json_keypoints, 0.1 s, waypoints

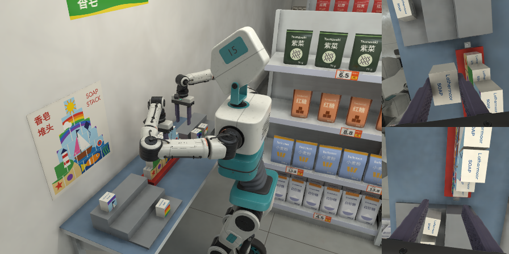R 452 -187 223, 0 1 -100, 99 -11 0, 66. L 415 150 230, -1 0 -100, 100 -2 -1, 46. Base. Camera -263 1269 1059, 37 -80 -48, -91 -41 -2
{"right": {"points": [450.9, -187.6, 342.6, 409.0, -182.1, 222.4, 494.0, -191.7, 222.7]}, "left": {"points": [416.6, 150.4, 350.2, 447.8, 149.8, 229.7, 382.3, 151.2, 230.6]}, "base": [0.0, 0.0, 0.000]}

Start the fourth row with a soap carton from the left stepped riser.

{"right": {"points": [438.7, -223.2, 322.3, 396.0, -218.0, 202.4, 481.0, -227.7, 202.2]}, "left": {"points": [442.3, 121.1, 378.9, 472.2, 119.6, 259.0, 412.6, 120.8, 258.9]}}
